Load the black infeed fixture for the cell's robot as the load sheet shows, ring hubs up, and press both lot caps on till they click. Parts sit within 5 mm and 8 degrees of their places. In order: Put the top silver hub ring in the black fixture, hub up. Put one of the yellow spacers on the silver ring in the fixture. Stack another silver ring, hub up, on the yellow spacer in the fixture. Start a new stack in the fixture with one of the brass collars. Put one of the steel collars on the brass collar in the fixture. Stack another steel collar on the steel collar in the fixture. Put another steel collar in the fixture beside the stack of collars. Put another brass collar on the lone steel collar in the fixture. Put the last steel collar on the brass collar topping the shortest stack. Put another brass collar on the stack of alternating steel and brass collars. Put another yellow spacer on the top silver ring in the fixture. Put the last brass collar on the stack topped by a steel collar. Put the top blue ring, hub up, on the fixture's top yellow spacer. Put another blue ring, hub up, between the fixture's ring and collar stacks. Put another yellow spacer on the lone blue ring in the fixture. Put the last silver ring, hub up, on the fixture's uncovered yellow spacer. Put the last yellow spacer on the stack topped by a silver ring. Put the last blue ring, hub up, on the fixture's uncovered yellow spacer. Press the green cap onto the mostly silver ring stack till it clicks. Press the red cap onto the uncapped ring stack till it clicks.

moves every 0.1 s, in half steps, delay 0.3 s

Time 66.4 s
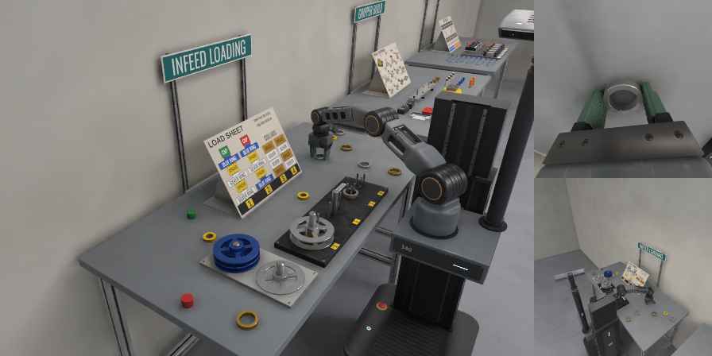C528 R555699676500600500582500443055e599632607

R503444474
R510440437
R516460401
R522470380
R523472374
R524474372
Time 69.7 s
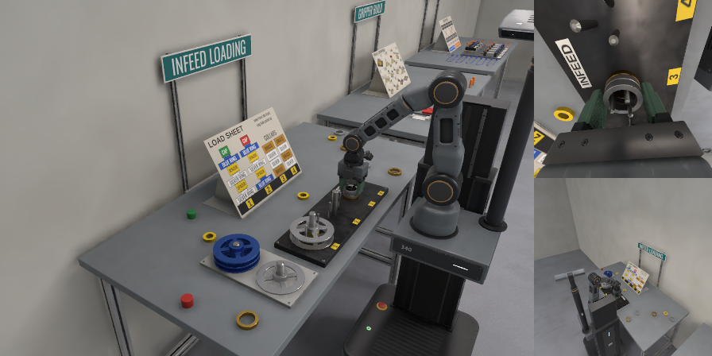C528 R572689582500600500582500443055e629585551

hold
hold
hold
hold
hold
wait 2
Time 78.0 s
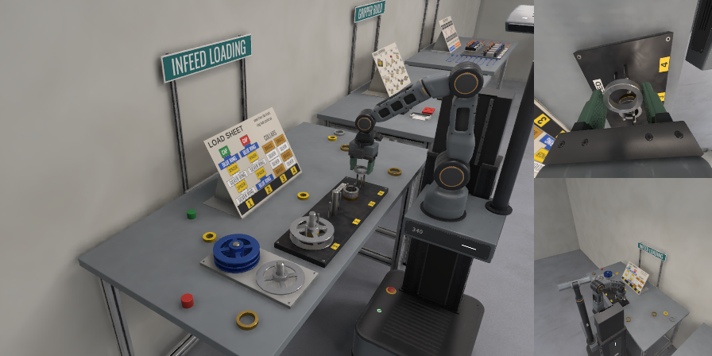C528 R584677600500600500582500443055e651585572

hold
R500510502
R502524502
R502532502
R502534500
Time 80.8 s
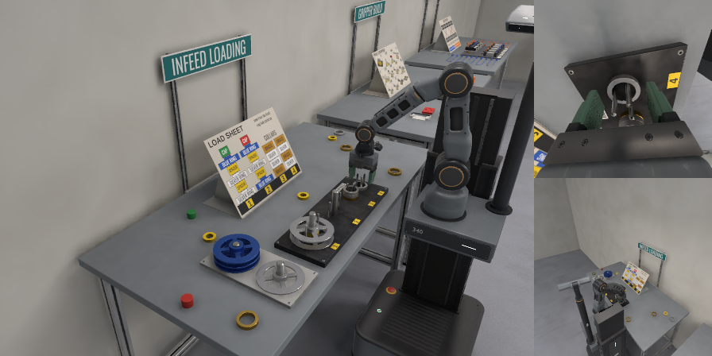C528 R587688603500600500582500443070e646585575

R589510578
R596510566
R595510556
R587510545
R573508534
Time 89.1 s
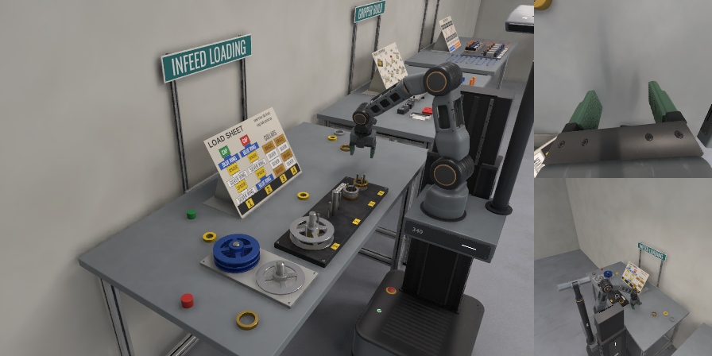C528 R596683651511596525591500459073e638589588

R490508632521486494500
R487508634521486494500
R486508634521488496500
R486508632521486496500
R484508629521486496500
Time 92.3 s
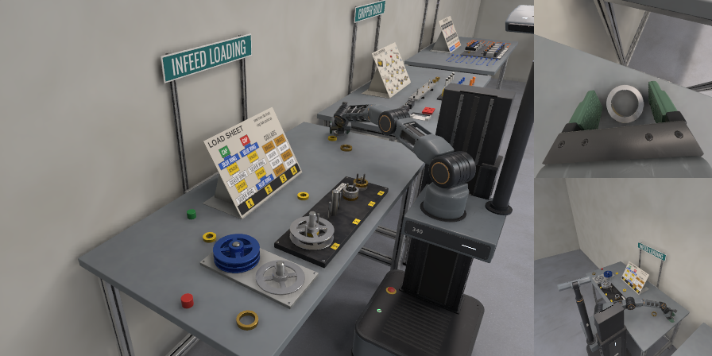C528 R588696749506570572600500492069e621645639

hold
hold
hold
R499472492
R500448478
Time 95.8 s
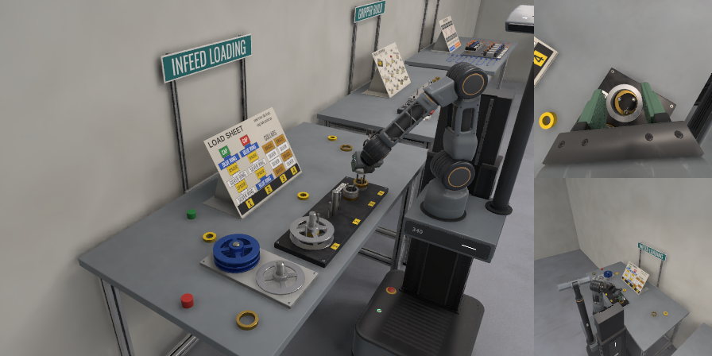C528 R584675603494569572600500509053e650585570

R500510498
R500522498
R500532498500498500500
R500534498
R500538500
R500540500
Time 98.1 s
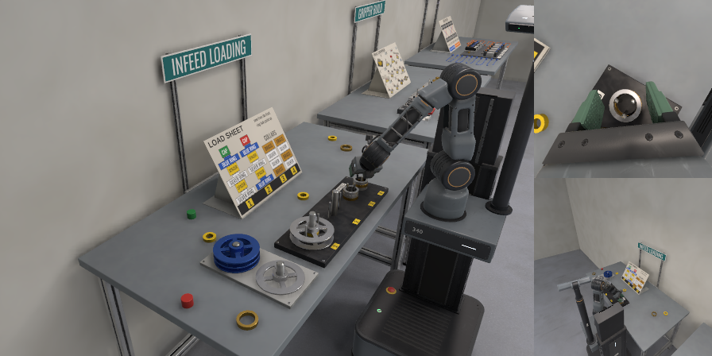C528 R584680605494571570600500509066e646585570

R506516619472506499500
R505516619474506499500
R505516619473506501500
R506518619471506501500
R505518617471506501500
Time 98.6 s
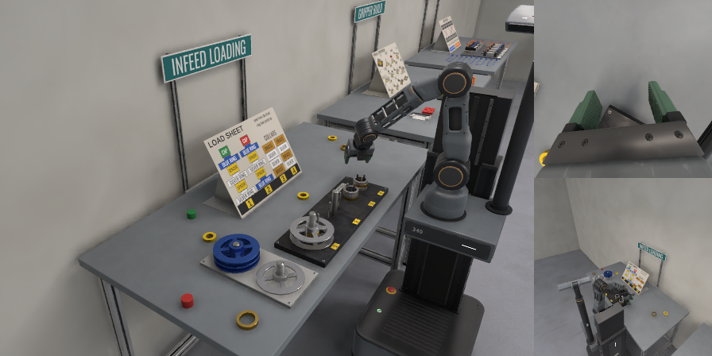C528 R586682634498586551600500504073e645586576

R505518617474506499500
R505518617474506499500
R505518617473506501500
R505518617473506503500
R504516611473506501500
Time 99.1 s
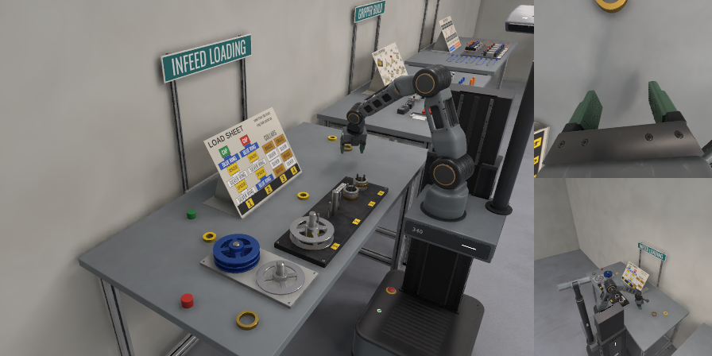C528 R587686664501596528600500498073e634592594

R505514596477506502500
R504512580481504503500
R502508557487504502500
R501506537492502501500
R499502518
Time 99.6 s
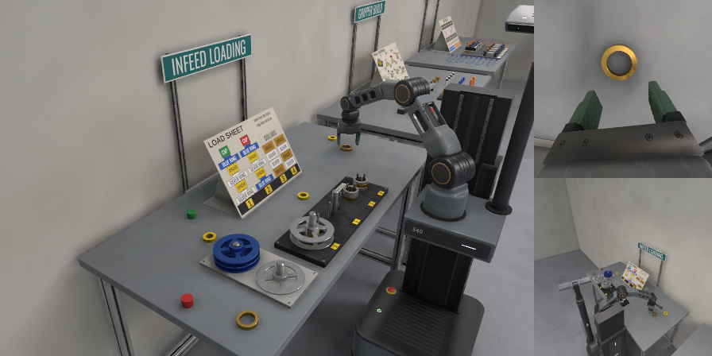C528 R588689692500600505600500493073e627608619

hold
hold
hold
hold
R502520500
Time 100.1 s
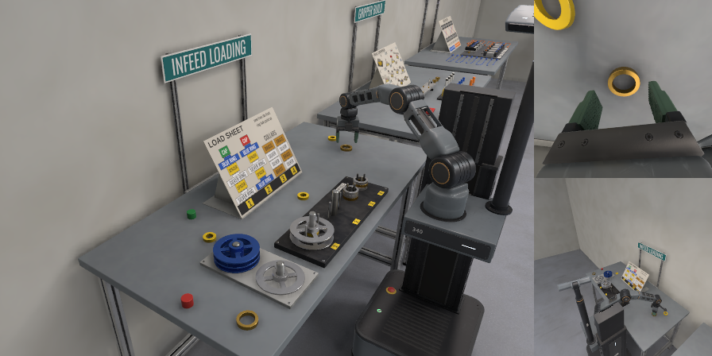C528 R588690699500600500600500492073e626618627

R502538500
R502548500
R502540500
R502526500
hold
hold
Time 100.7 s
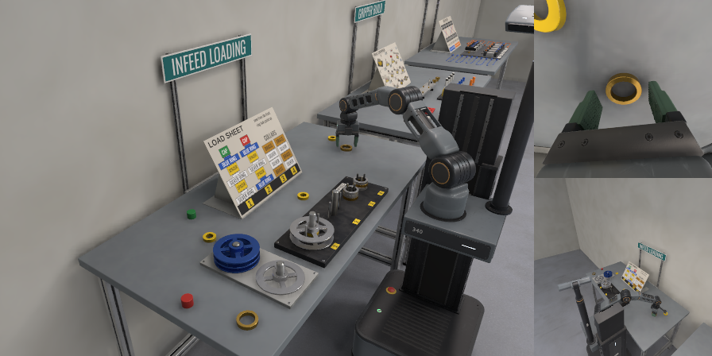C528 R588696699500600500600500492073e625620629

R500498500500500500469
R500500500
hold
hold
hold
hold
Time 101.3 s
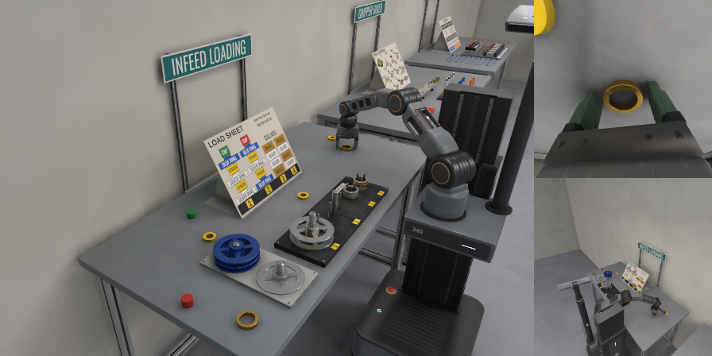C528 R589699699500600500600500492073e625621629

hold
hold
R498468487
R497442471
R497440430
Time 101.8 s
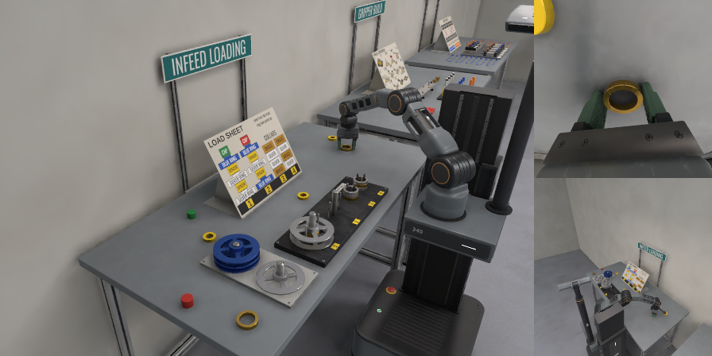C528 R589700699500600500600500492056e625621629

R496460391
R493470371
R494474367
R494476367
R494476367
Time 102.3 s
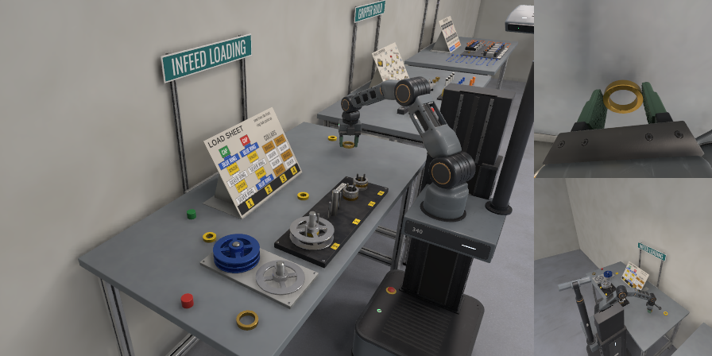C528 R588689683500600500600500492055e627608619

R494476367
R494476365
R494476365
R492478366
R492480366
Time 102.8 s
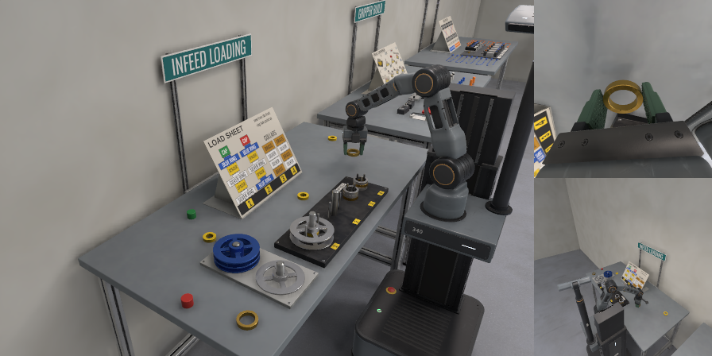C528 R586683648500600501600500492055e634592596

R494484369
R495488383
R496492402
R495496428
R497498453
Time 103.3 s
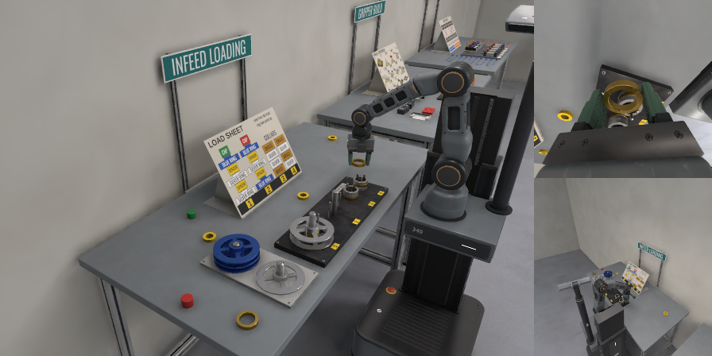C528 R585678614500600500600500492055e645586577

R498500477
R499500492500500498500
hold
hold
hold
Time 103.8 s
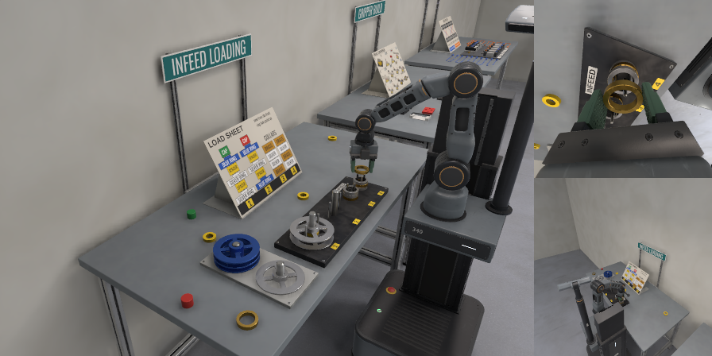C528 R584678600500600500600500492055e651585572

R500508502
R502518502
R502524502
R502524500
R500526500
R500528500
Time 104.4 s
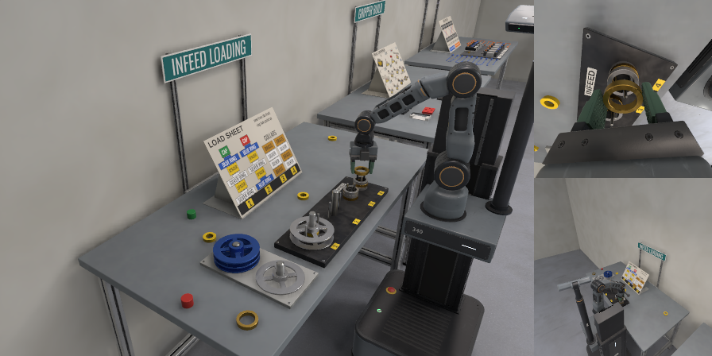C528 R584680600501600500600499492055e650585573

R500518500
hold
hold
hold
R500500500500500500511
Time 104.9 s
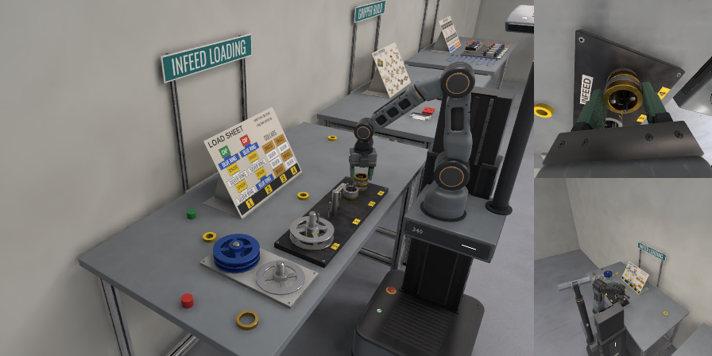C528 R584686600501600500600499492055e646585575

hold
hold
hold
hold
hold
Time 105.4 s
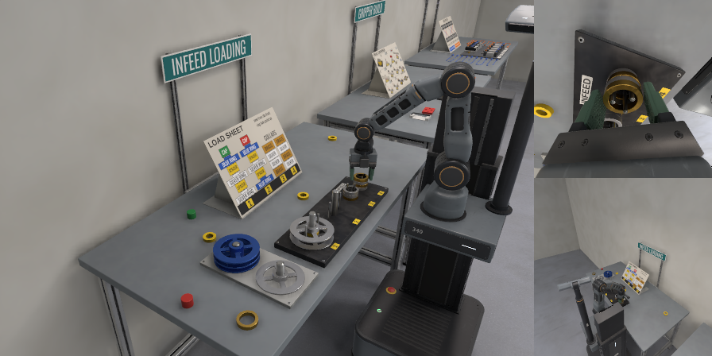C528 R585686600500600500600500492064e646585575

R499468508
R498442524502500500494
R496452568508500499500
R493486613513500498500
R489508636514500499500
R492512641516500499500
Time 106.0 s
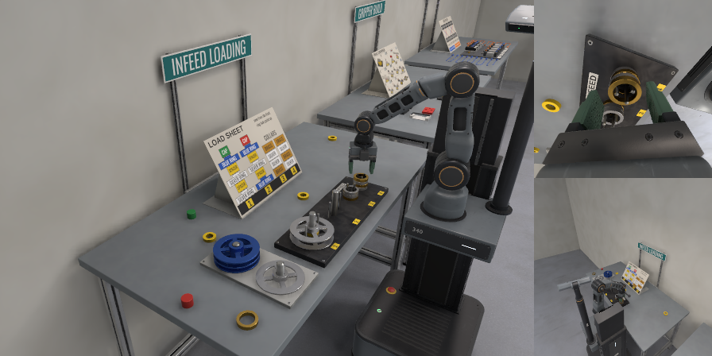C528 R584679604500600501600500492066e649585573

R492514641518500499500
R492514643518500499500
R492514641518500499500
R493514639518500499500
R490514641518500499500
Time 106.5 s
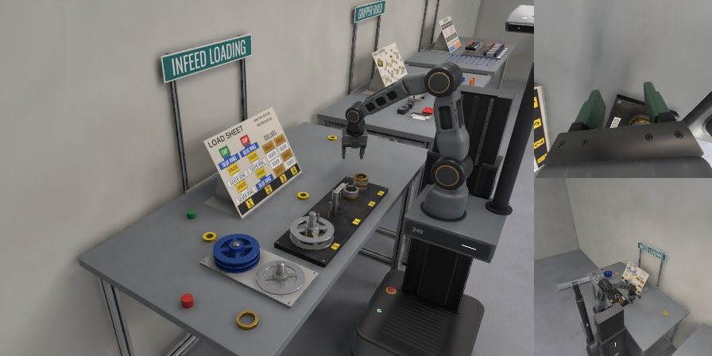C528 R582680638501599514600500492060e639588584

R490514641519500497500
R493514639517500497500
R493514639516500499500
R492514641518500499500
R492514641518500499500
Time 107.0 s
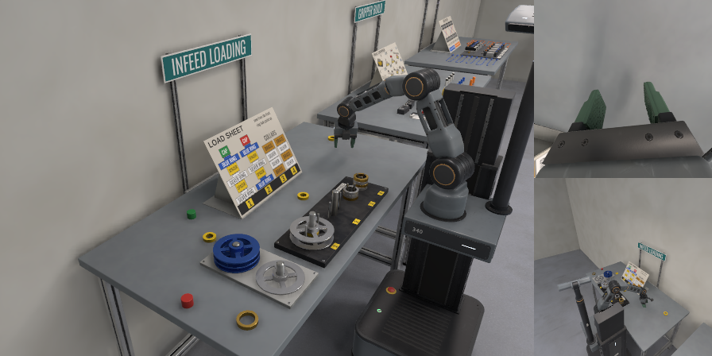C528 R580683674503596529600499492060e628596601

R490514641518500499500
R491514637518500499500
R494512623516498499500
R495510605514498501500
R496508577510500500500
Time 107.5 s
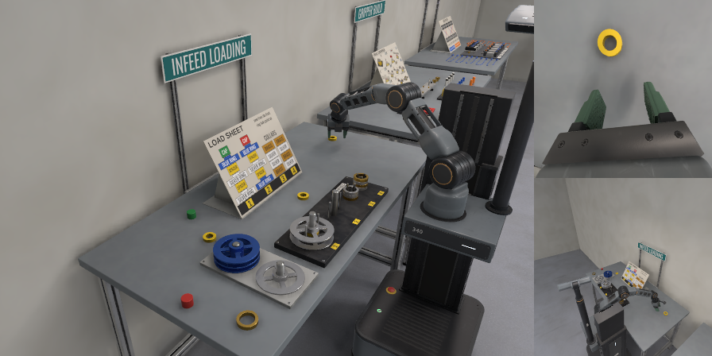C528 R577686710504591542600500491060e621614621

R497508550508500499500
R498504524
R499500508502500500500
R500500502
hold
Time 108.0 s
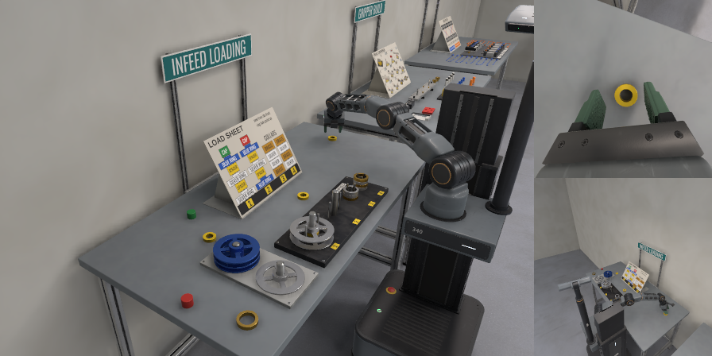C528 R576688731504587550600500492060e617637634

hold
hold
R500518500
R502538498
R504548499
R502542500
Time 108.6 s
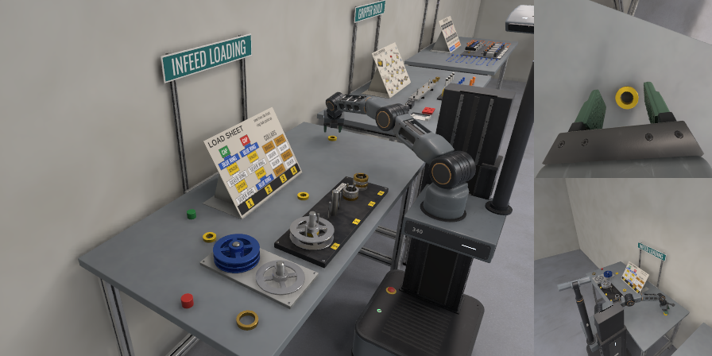C528 R576688732504587550600500492060e617638635

R502526500
R500510500
hold
R500500500500500500470
hold
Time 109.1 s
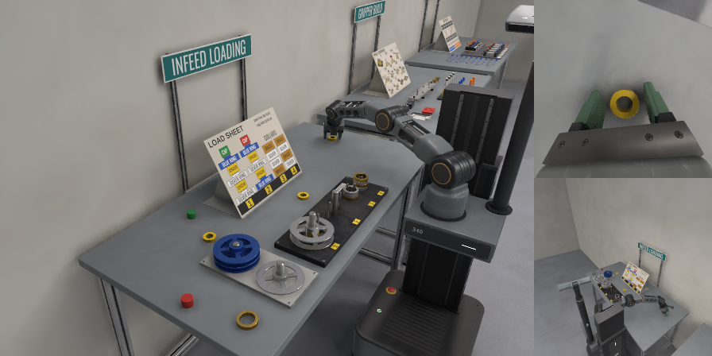C528 R577697732504587550600500492060e617641635

hold
hold
hold
hold
hold
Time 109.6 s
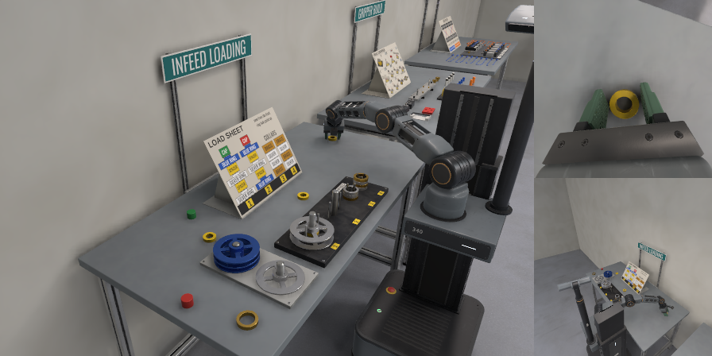C528 R577697732504587550600500492046e617641635

hold
R498470489
R493444474
R485442438
R477468404
R473480381
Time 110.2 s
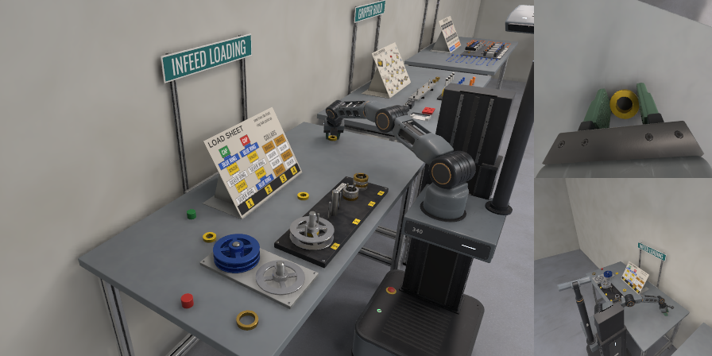C528 R577696731504587550600500492042e617639635

R473482373
R473482371
R471482371
R471482373
R471484373
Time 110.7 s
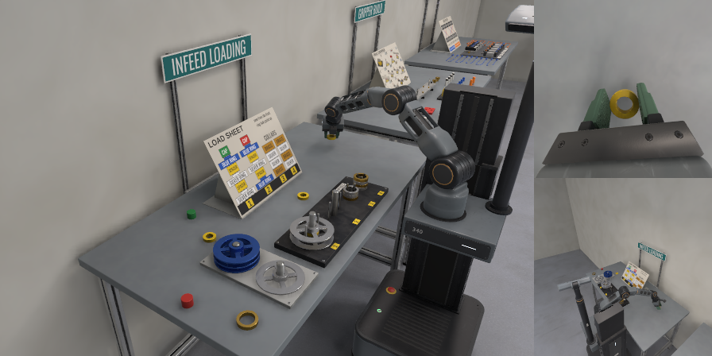C528 R571686707504586550600500492042e617615619

R471484371
R471484369
R471482371
R471482371
R469482372
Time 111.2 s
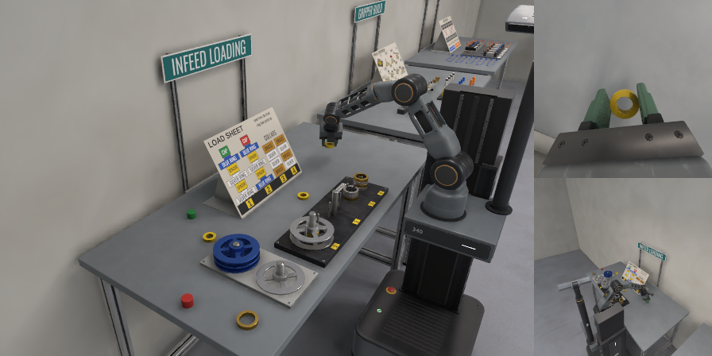C528 R564682674504586550600500492042e619600601

R469484370
R469484370500500498500
R471484371
R471484371
R469482372
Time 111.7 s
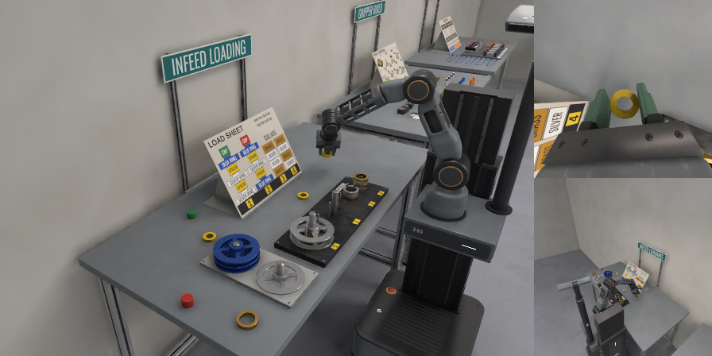C528 R557677640504587550600501492042e622594585

R469482370
R469484370
R469486370
R469486370
R469484370
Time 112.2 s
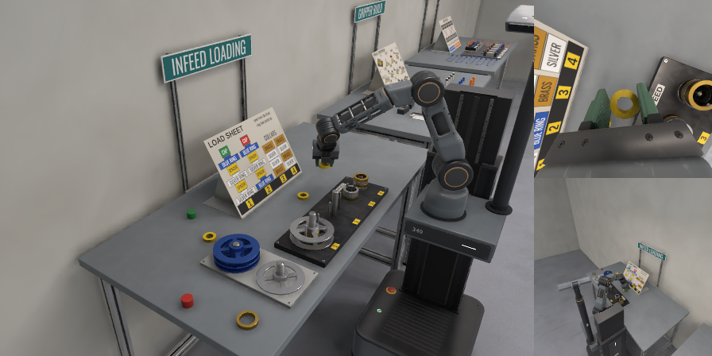C528 R549673607504586550600500492042e622592574

R469484370
R469488370
R469490368
R469492368
R469494368
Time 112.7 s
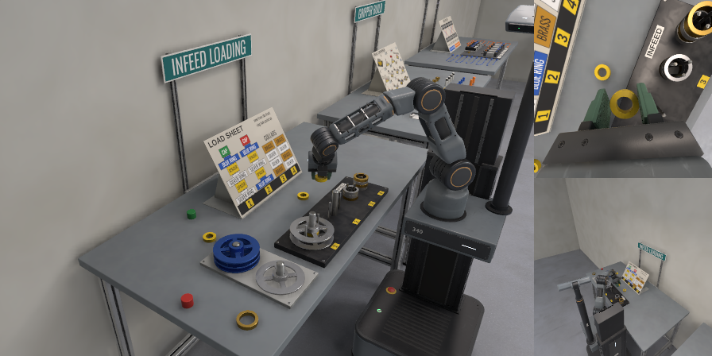C528 R542669574504586550600500492042e617595563

R469496368
R471498371
R473500383500500500500
R478502400
R483502426
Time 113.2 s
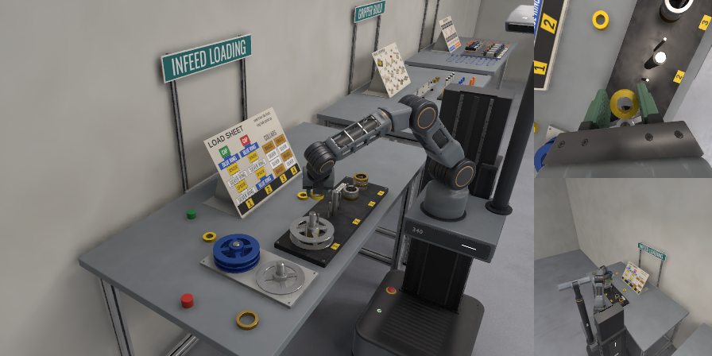C528 R534666540504587550600500492042e607605549

R489502451
R494502477
hold
hold
hold
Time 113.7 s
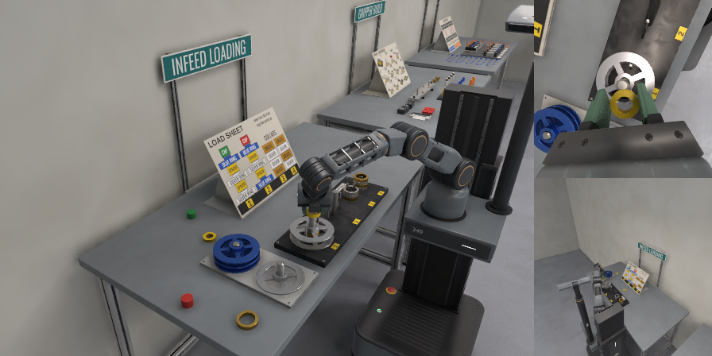C528 R529666517504587550600500492042e599621536

hold
R500500520
R503502539
R504506543
R502512533
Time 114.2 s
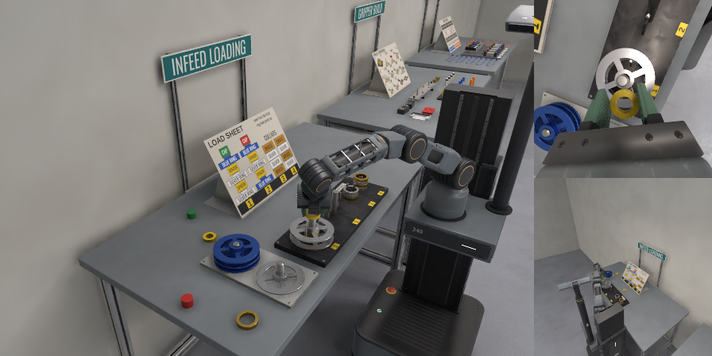C528 R529666516504587550600500492042e598622535

R501520518
R501526508
R502538502
R500548500
R500550500
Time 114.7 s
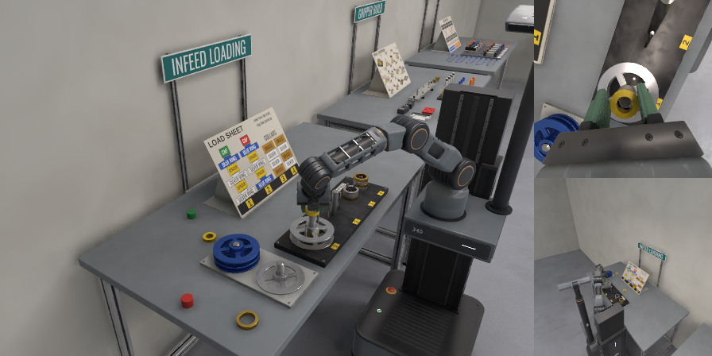C528 R530670524504587550600500492042e600616540

R500542500
R500524500
R500508500
hold
hold
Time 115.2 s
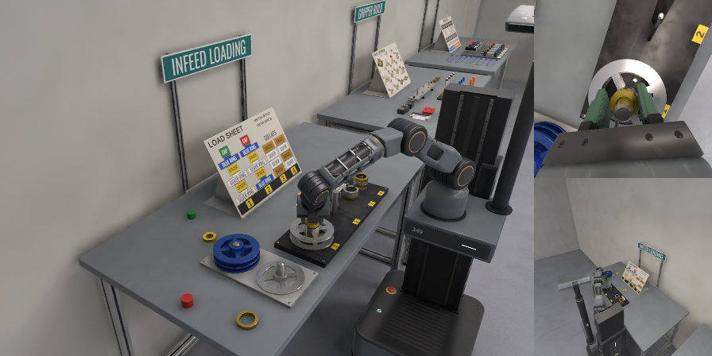C528 R529681524504587550600500492042e599618539

R500500500500500500512
hold
hold
hold
hold
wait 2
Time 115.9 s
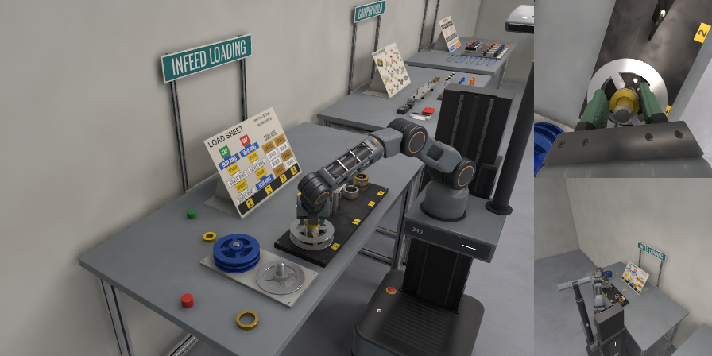C528 R529681524504587550600500492053e599619539

hold
R500472500
R501442504
R509418518
R520410534
R532414557
R541426573
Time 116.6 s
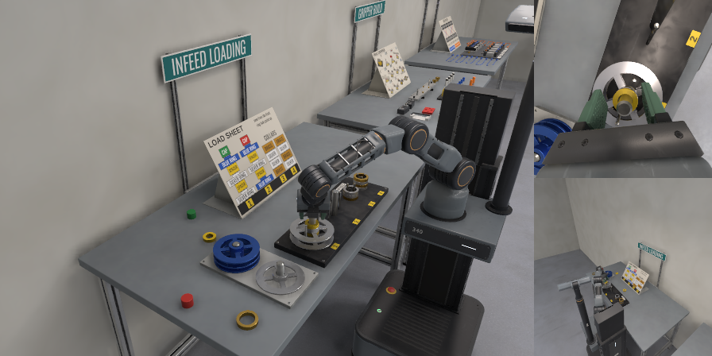C528 R530673525504587550600500492054e600617540

R544436579
R543442577
R538452568
R531462554
R521472539
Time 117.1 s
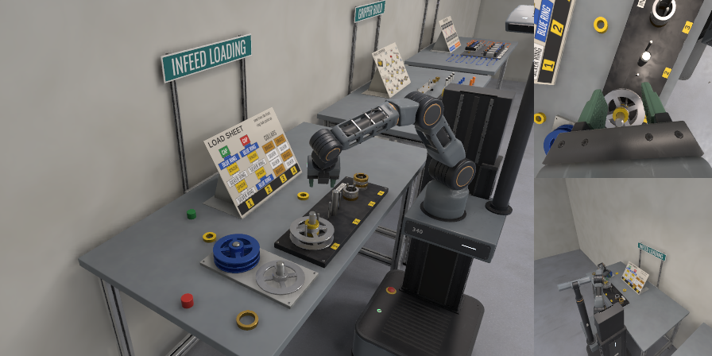C528 R539654542504587550600500492054e611601550

R514482525
R508492512
hold
R500500500
hold
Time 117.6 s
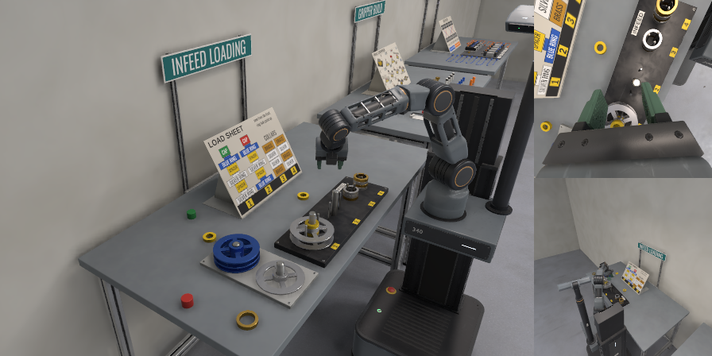C528 R546646553504587550600500492054e621594557

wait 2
B502500500
B508500500
B517500500
B527500500
B536500500
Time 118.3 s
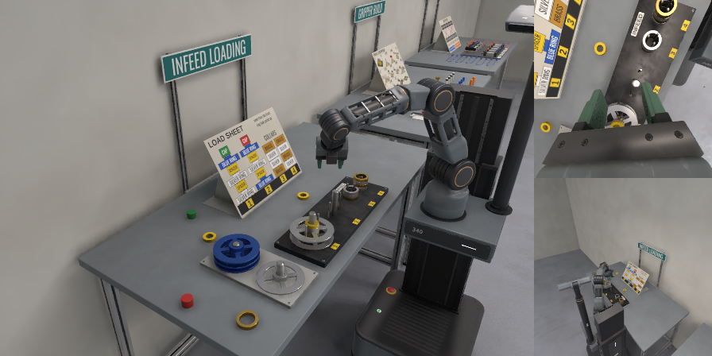C528 R546646553504587550600500492054e621594558

B543500501
B551500501
B558500501
B563500500
B567500500
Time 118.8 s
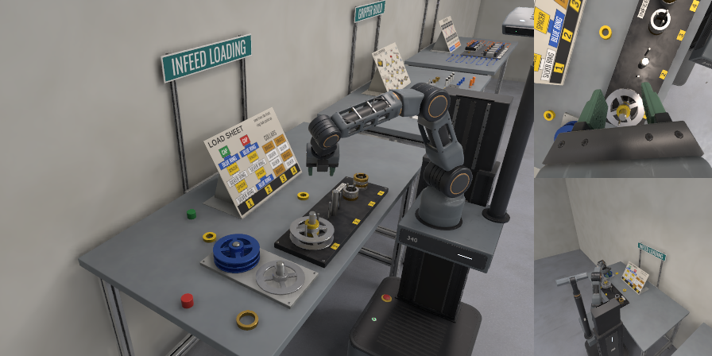C528 R536646539504587550600500492054e613594545

B570500500
B573500501
B574500501
B572500501
B570500500
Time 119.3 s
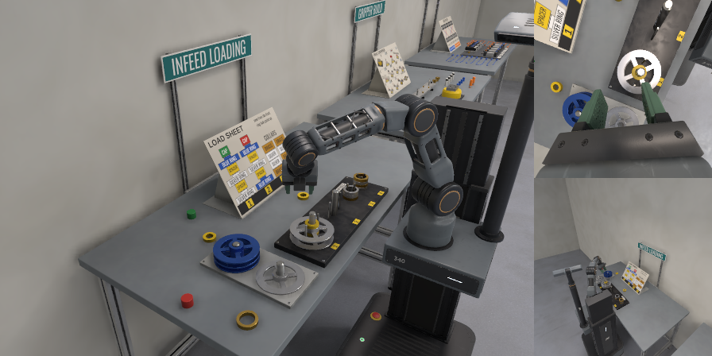C528 R516646510504587550600500492054e594594518

B567500500
B563500500
B557500500
B550500500
B543500500
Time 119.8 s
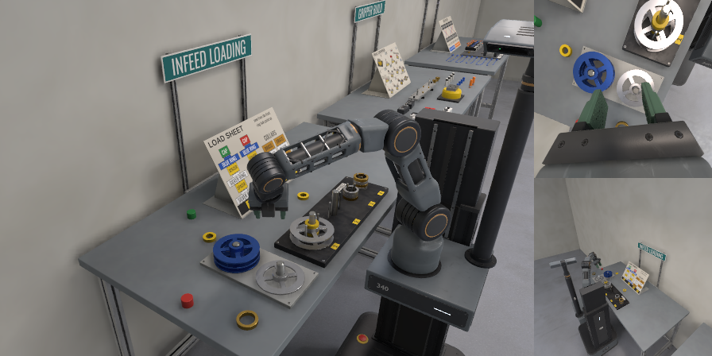C528 R495646480504587550600500492054e573594488

B536500501
B527500501
B517500500
hold
hold
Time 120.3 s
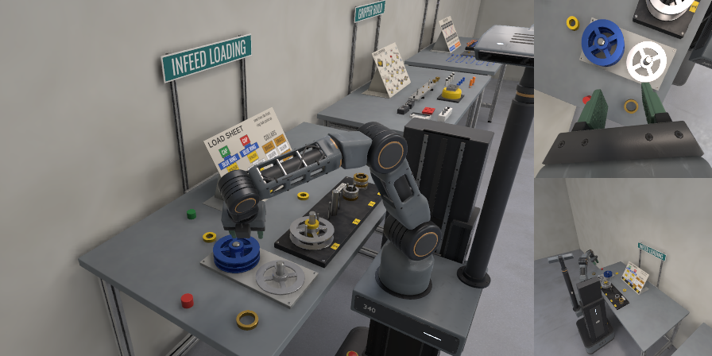C528 R482646461504586550600500492054e559594467

hold
hold
hold
hold
R502528490498504500500
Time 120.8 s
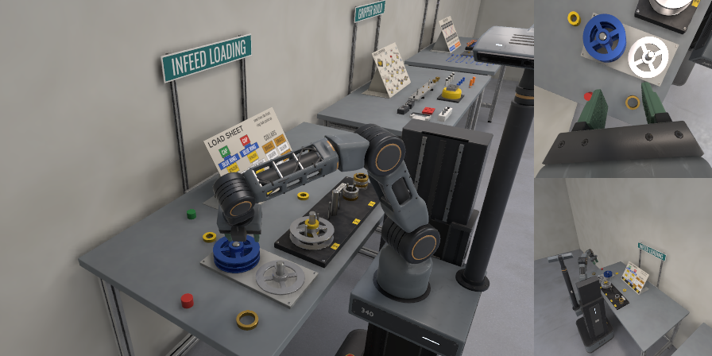C528 R480646459504587550600500492054e556594464

R502562478494508501500
R502592466492510501500
R503606460489512502500
R504616458489514502500
R504616458489514502519
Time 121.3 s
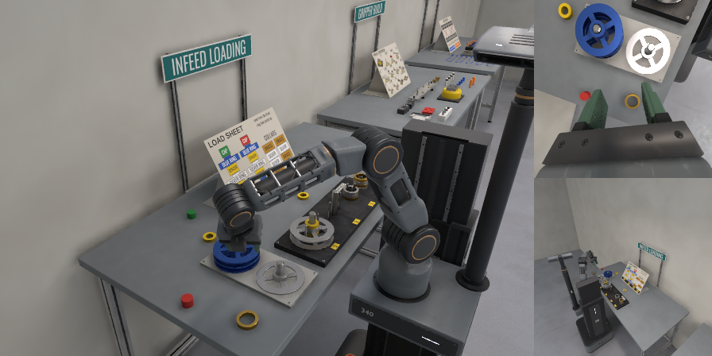C528 R481654456506588547599500489054e555594463

R503600464489512502500
R503582470491510502500
R502558480493506503500
R501536486496504501500
R501516492
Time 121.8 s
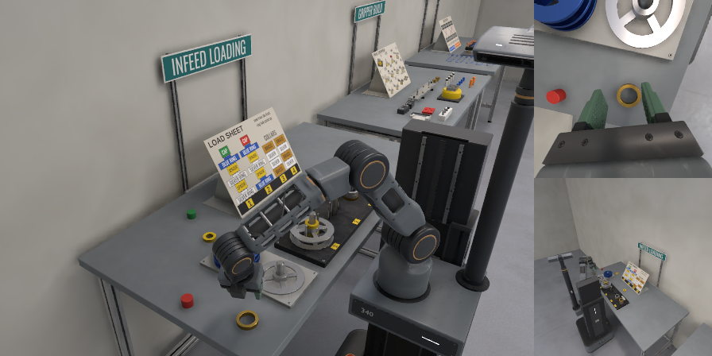C528 R481682445509592539597500477054e547600458

R500506498
hold
hold
hold
R500518500
